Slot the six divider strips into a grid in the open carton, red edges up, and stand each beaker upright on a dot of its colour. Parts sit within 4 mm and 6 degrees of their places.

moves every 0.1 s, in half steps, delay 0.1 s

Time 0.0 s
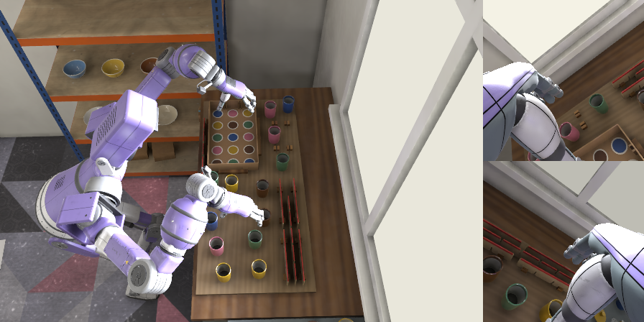C555 R490803410500600500600500496096t515488623i521606624m504606625r487607622e426790356 L484788509500600500400500503096t515512623i521394624m504394625r487393622e423782561

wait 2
Li501500500r500511501
Li502500500m501500500r500542494
Li502500500m502500500r502563467
Lr503551448
Lr503523456
hold
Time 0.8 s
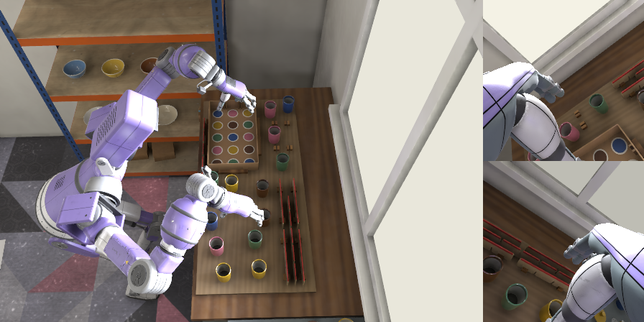C555 R490803410500600500600500496096t515488623i521606624m504606625r487607622e426790356 L484788509500600500400500503096t515512623i523394624m506394625r489457591e423782561

Lr500500492
hold
B500498499
B502494498
B503488496
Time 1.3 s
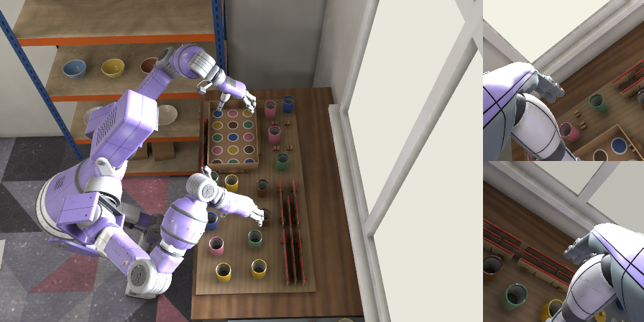C555 R490803409500600500600500496096t515488623i521606624m504606625r487607622e426790356 L485788509500600500400500503096t515512623i523394624m506394625r490460567e423782560

B505482494
B506477492
B507473491
B508469489
B508467488
